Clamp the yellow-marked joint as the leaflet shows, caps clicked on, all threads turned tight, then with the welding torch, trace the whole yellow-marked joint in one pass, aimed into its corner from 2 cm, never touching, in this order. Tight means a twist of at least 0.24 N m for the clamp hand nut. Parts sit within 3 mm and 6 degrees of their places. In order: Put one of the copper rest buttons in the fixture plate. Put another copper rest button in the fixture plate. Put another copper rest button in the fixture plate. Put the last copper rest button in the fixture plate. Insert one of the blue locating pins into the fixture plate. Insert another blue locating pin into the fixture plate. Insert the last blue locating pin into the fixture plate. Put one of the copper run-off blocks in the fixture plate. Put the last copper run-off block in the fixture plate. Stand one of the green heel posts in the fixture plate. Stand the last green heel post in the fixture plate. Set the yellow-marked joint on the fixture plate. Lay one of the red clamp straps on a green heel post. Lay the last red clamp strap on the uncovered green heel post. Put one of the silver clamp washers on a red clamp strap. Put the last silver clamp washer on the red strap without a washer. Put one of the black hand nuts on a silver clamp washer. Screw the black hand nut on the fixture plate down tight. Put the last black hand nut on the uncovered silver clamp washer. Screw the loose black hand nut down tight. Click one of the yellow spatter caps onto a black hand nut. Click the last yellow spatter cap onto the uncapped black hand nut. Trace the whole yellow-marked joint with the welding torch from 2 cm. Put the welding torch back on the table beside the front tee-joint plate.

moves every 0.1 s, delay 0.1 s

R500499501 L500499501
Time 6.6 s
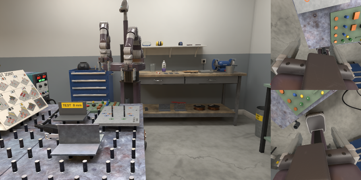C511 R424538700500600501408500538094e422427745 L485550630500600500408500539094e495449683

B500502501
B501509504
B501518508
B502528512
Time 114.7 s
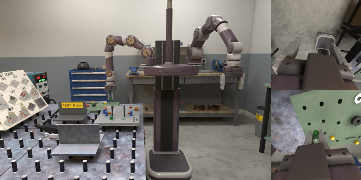C511 R447596642500600500400500503021e454469641 L640550516501600500400501503094e631450570

R517485446
R517485446
R517485446
R517485446
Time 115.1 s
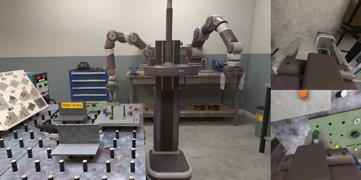C511 R454591620500600501400500503021e457463620 L640550516501600500400501503094e631450570

R517485446
R516485446
R516485445
R515484445
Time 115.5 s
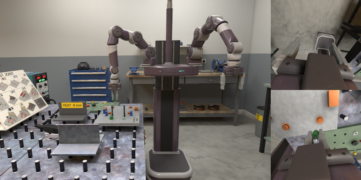C511 R461585598500600501400500503021e466458600 L640550516500600500400501503094e631449570

R515484444499500499500
R515484444
R515483444
R516484445
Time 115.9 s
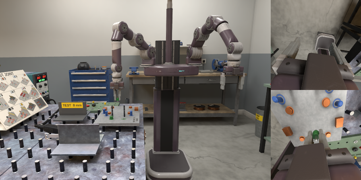C511 R468580576501600501400501503021e477453585 L640550516501600500400501503094e631449570

R518485446
R518486448
R516491454
R513499461
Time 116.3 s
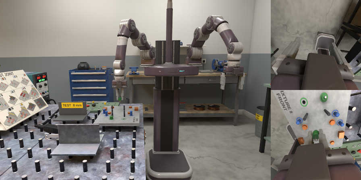C511 R475574554500600501400500503021e489452576 L640550516500600500400500503094e631449570

R509510470
R507521477
R506532482
R506538483
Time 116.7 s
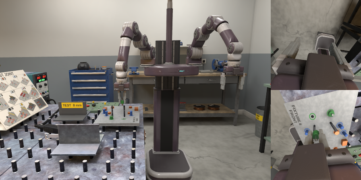C511 R479577540500600501400500503021e494458569 L640550516500600500400500503094e631449570

R505534487
R503525491
R502513495
Re501507503
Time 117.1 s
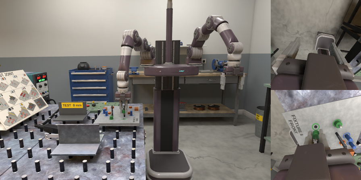C511 R481591534500600501400500503021e494471563 L640550516500600500400500503094e631449570

hold
hold
hold
hold
R499499501
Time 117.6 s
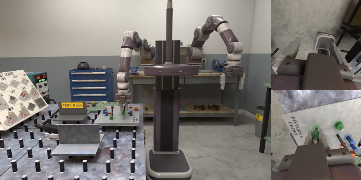C511 R481592534500600501400500503021e494473563 L640550516500600500400500503094e631449570

hold
hold
hold
R500500502
R500502502499500500500
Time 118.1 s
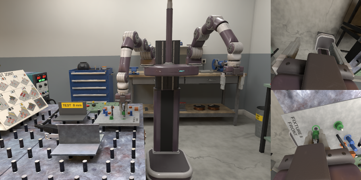C511 R481593534500600501400500503021e494473563 L640550516500600500400500503094e631449570

R500503502
R500504501
R500504501
R501504501
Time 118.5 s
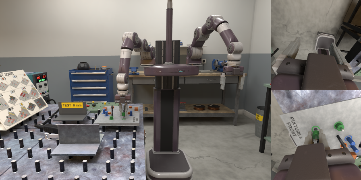C511 R480594534500600500400500503021e493474562 L640550516500600500400500503094e631449570

R501504501
R500504501
R500504501
R500504501
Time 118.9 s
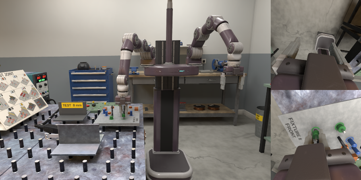C511 R480597534500600500400500503021e493476562 L640550516500600500400500503094e631449570

R501504501
R500505501
R500504501
R500504501
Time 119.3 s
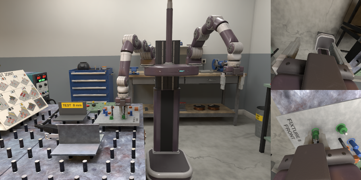C511 R480599534500600500400500503021e493478561 L640550516500600500400500503094e631449570

R500503501
hold
hold
R500499501499500500513
hold
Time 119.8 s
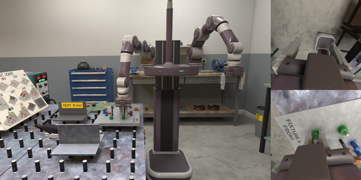C511 R480600534500600500400500503021e493479561 L640550516500600500400500503094e631449570

hold
hold
R501497501
R501490501
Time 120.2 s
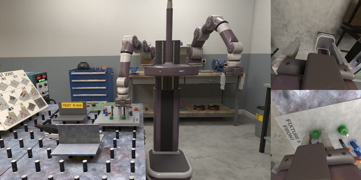C511 R480600534500600499400500503034e493479561 L640550516500600500400500503094e631449570

R500481501
R500474501
R500469501
R501467501
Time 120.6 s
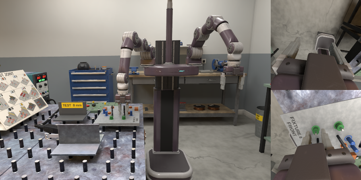C511 R480592534500600499400500503034e493473563 L640550516500600500400500503094e631449570

R500465500
R500460501501500500500
R500454501
R501452501
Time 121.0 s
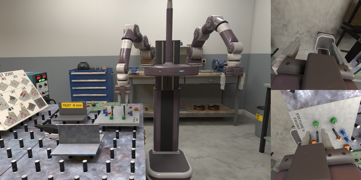C511 R480577534500600499400500503034e495461567 L640550516500600500400500503094e631449570

R501454501
R500464501
R500475501
R500487501
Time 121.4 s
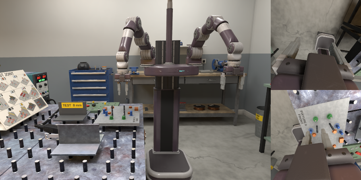C511 R480560534500600499400500503034e498448574 L640550516500600500400500503094e631449570

hold
hold
hold
hold
B502501496
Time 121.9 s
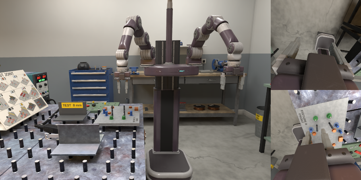C511 R480558534500600500400500503034e499447575 L640550516500600500400500503094e631449570

B505504488
B509507479
B512510471
B516512463
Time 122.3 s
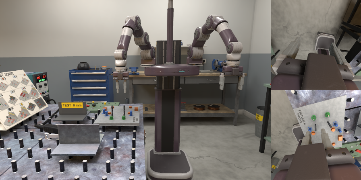C511 R477558536500600500400500507034e498447575 L636550511500600500400500507094e630449566

B520514454
B523516446
B526519440
B529521434
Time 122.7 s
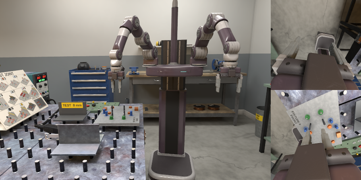C511 R469558541500600500402500521034e495447577 L623550495500600500402500521094e625449552

B532522428
B534523423
B535524420
B537525417
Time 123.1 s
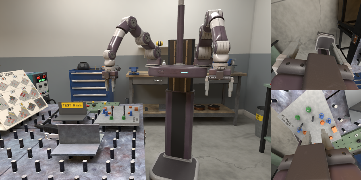C511 R458558551500600500409500541034e491447581 L599550474500600500409500541094e612449530

B538525414
B538525413
B538526413
B538526414
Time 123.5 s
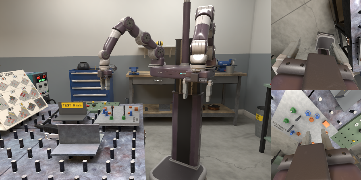C511 R447558566500600500421500562034e487447587 L565550456500600500422500562094e592449508

B538525415
B536524418
B534524422
B532522426
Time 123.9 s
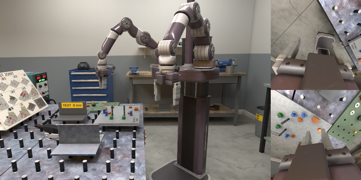C511 R441558582500600500439500579034e484447593 L529550448500600500439500579094e567449491

B530521431
B528519437
B525518444
B521515451
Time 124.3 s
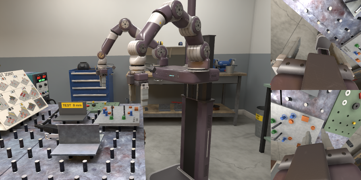C511 R439558597500600500455500589034e483447599 L499550448500600500455500589094e544449482

B518513458
B514510467
B511508475
B507505484
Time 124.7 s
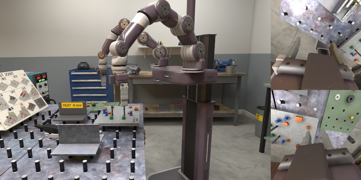C511 R439558605500600500465500594034e483446603 L481550450500600500466500594094e529449479

hold
hold
hold
hold
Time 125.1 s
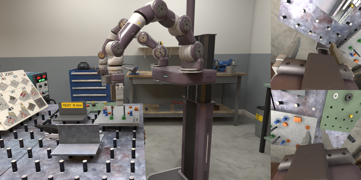C511 R439558607500600500467500595034e483447604 L479550451500600500468500595094e526449478

hold
hold
R501500500 L501501500
R501505500e499507500 L501505500e499507500
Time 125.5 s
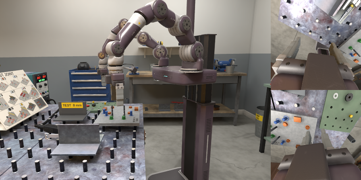C511 R439558607500600500467500595034e483447604 L478550451500600500468500595094e525449478

R502512500e500514500 L502512500e499514500
R501519500e500521500 L502519500e500521500
R501524500e498525500 L501524500e499525499
R501527500e496527500 L500527500e497526499
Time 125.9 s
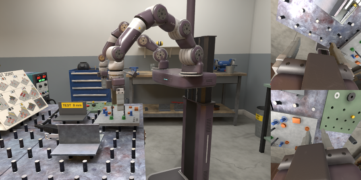C511 R439565607500600500467500595034e483452604 L479557451500600500468500595094e525454478

R501525500e497525500 L501525501e498525499
R501521500e499522500 L501521501e499522500
R501518501e500521500 L502518500e500520500
R501519501e500522500 L502519500e499522500
